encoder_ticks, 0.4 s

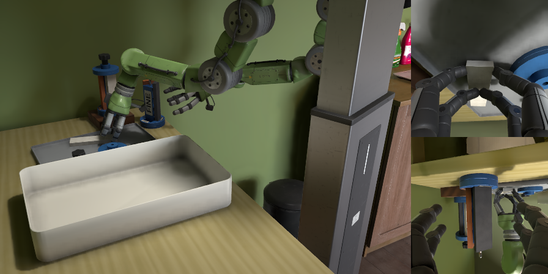R joints -21 -3 -2 85 84 -41 -162, 499 109 81, 53 79 -31, -83 55 0, 115, tips 18 -66 147, 18 65 147, -18 65 147, -18 -65 146. L joints 12 5 11 79 136 93 108, 533 362 27, 23 34 -91, -83 56 0, 35, tips 18 25 147, 18 -25 146, -18 -7 142, -18 8 141. Torso joints 802. Base. Camera -529 1033 580, 62 -66 -42, -73 -68 0
1814,2011,2025,3014,3006,1580,204,115,18,-66,147,18,65,147,-18,65,147,-18,-65,146,2179,2105,2172,2943,3590,3102,3278,35,18,25,147,18,-25,146,-18,-7,142,-18,8,141,802,0,0,2048

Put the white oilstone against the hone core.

1814,2010,2026,3016,3005,1580,205,115,18,-66,147,18,65,147,-18,65,147,-18,-65,147,2182,2094,2201,2972,3568,3159,3238,20,18,18,145,18,-14,143,-18,-13,144,-18,14,144,802,0,0,2048
